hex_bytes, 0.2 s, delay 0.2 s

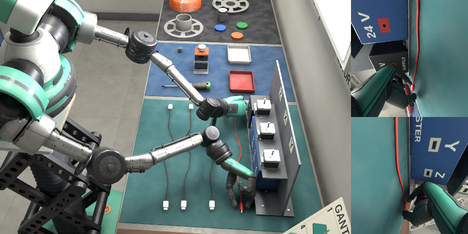R 193 963 649, -5 59 -81, 100 0 -6, 12, tips 15 28 124, 15 65 125, 6 44 74, -10 40 66, -21 39 60. L 220 963 1072, 8 59 81, -100 1 9, 12, tips 15 -28 124, 15 -65 126, 6 -44 75, -10 -40 66, -22 -39 60. Base. Camera 1840, 0 68 73, 100 0 0

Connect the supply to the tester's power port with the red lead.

800800800800800800DF88008008008008008008008008008008008008008008008047F9802800800800DFE800800800800800800800800800800800800800800800800800800
